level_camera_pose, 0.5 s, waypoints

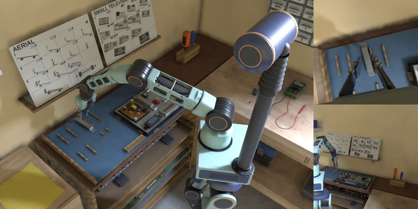R -389 1211 1230, -27 94 21, 63 1 78, 30. Base. Camera 1299, 1 68 74, 100 -1 0
R403803557473594521563501578030 B500500500

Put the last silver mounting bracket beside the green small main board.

R403814558473594522563500578030
